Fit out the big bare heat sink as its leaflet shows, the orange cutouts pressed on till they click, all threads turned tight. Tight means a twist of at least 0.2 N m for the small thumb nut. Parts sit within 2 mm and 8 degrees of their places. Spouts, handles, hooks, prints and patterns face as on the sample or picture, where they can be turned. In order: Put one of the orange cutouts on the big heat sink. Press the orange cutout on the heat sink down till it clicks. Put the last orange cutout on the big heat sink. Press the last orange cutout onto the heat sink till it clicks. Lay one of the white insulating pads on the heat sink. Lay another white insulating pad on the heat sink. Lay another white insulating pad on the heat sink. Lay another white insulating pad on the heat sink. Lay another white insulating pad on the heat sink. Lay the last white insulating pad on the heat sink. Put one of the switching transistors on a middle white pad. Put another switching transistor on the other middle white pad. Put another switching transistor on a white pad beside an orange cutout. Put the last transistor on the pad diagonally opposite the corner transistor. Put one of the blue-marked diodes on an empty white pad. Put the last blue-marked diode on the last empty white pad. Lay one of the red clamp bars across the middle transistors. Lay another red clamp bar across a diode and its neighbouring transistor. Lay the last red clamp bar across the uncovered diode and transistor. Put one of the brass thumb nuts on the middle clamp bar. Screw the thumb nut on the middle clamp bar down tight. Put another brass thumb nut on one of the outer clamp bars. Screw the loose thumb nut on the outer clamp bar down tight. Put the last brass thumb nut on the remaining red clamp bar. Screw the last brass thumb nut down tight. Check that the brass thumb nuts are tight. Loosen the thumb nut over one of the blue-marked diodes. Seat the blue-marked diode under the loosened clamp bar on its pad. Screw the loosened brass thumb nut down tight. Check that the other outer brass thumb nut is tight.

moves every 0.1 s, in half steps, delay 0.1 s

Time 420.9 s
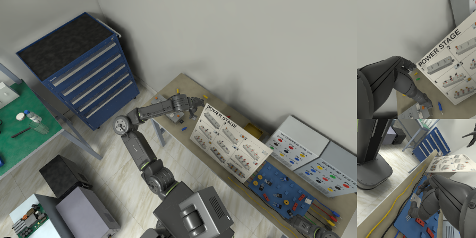C561 R619780251508599509423501564011t515522591i515554592m506537554r492535549l482534544e599724172 L510724384500600500430500429081t513510603i518411604m503410605r489410602l476412586e423707358

B498547493
B497551492
B497555491
B497559491
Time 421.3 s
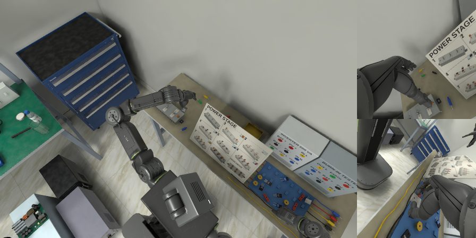C561 R606780261508599508425501566011t515522591i515554592m506537554r492535549l482534544e583724183 L499724396500600500428500430081t513510603i518411604m503410605r489410602l476412586e411707372

B497564491
B497567490
B496570490
B496572489
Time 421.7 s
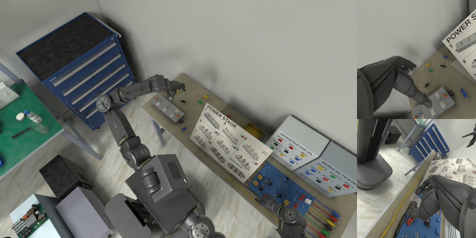C561 R587781275508599508426501568011t515522591i515554592m506537554r492535549l482534544e563724197 L484724412500600500427500432081t513510603i518411604m503410605r489410602l476412586e396707391

B496575489
B497576488
B496578488
B496578488
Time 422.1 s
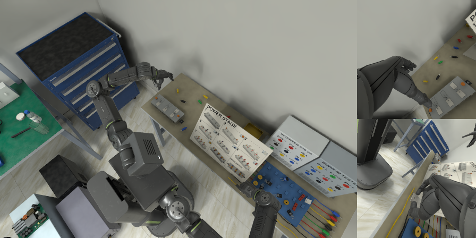C561 R565780292509599508428501570011t515522591i515554592m506537554r492535549l482534544e539724215 L467724433500600500424500435081t513510603i518411604m503410605r489410602l476412586e378707414

B496579488
B496579488
B496579488
B496577489
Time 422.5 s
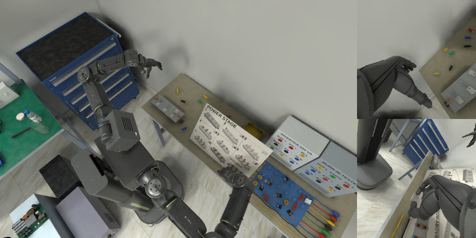C561 R543780311509599508431501572011t515522591i515554592m506537554r492535549l482534544e514724235 L449724455500600500422500437081t513510603i518411604m503410605r489410602l476412586e360707440

B497576489
B497574489
B497572489
B496569489
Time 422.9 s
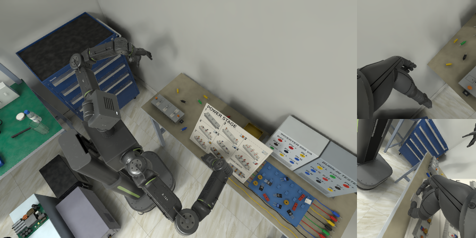C561 R522780331509599507433501575011t515522591i515554592m506537554r492535549l482534544e490724256 L433724478500600500420500440081t513510603i518411604m503410605r489410602l476412586e343707465

B496566490
B497563491
Rt498503498r499501499l500501499 B497559491
B497555491
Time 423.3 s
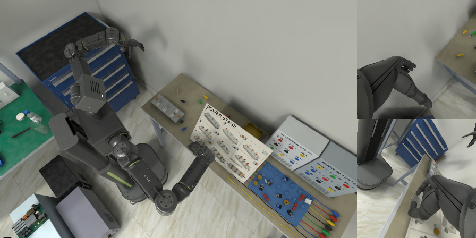C561 R504780348510599507435501576011t515522591i515554592m506537554r492535549l482534544e470724274 L419724498500600499419500442081t513510603i518411604m503410605r489410602l476412586e329707487

B497550492
B498546494
B498541494
B498536495
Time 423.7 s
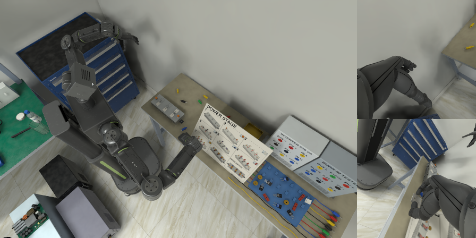C561 R492780360510599507437501578010t513523591i515555592m506537554r491536548l482535544e455724288 L410724512500600499417500444081t513510603i518411604m503410605r489410602l476412586e319707505

B498530495
B498524496
B499519497
B499513498
